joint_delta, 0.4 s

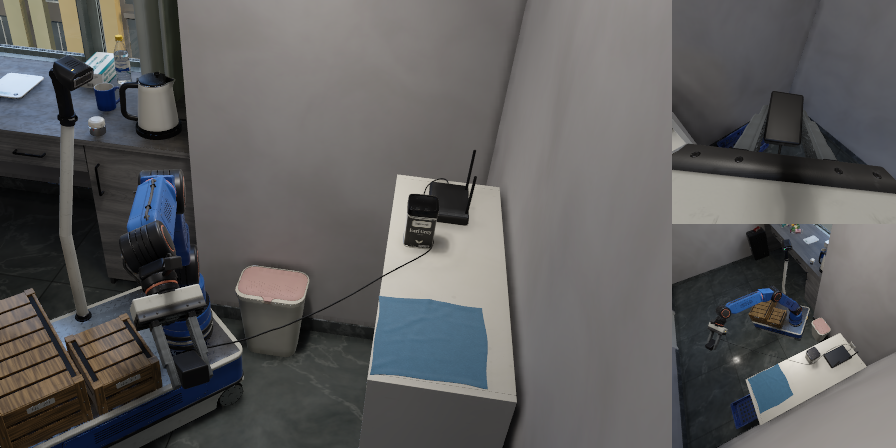R joints 117 26 48 22 47 150, -101 -982 1139, -13 -87 -47, -99 10 9, 49. Camera -440 -1791 2121, 51 63 -59, 80 -59 6

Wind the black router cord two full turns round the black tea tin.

R506506491495500502490
